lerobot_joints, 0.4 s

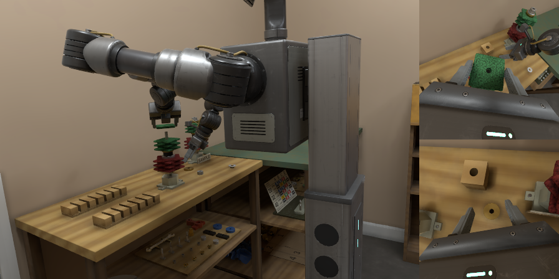R joints 90 44 -115 111 -39 -32 -54, 587 -243 58, 54 19 -82, 33 -95 0, 68. L joints 106 20 -103 126 -46 -36 -38, 515 -26 251, 55 -57 -62, -72 -69 0, 71. Torso joints 720. Base. Camera -313 910 418, 55 -82 -19, -84 -55 -6
{"right_j1.pos": 89.8, "right_j2.pos": 44.2, "right_j3.pos": -114.5, "right_j4.pos": 110.7, "right_j5.pos": -38.7, "right_j6.pos": -32.0, "right_j7.pos": -54.4, "right_grip.pos": 62, "left_j1.pos": 105.9, "left_j2.pos": 19.7, "left_j3.pos": -102.6, "left_j4.pos": 125.8, "left_j5.pos": -45.9, "left_j6.pos": -35.9, "left_j7.pos": -38.4, "left_grip.pos": 65, "t1.pos": 720.2, "forward.pos": 0.0, "left.pos": 0.0, "turn_left.pos": 0.0}

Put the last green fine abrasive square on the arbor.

{"right_j1.pos": 89.8, "right_j2.pos": 44.2, "right_j3.pos": -114.5, "right_j4.pos": 110.7, "right_j5.pos": -38.7, "right_j6.pos": -32.0, "right_j7.pos": -54.4, "right_grip.pos": 62, "left_j1.pos": 104.5, "left_j2.pos": 19.5, "left_j3.pos": -102.9, "left_j4.pos": 125.1, "left_j5.pos": -45.2, "left_j6.pos": -36.7, "left_j7.pos": -39.8, "left_grip.pos": 64, "t1.pos": 720.3, "forward.pos": 0.0, "left.pos": 0.0, "turn_left.pos": 0.0}
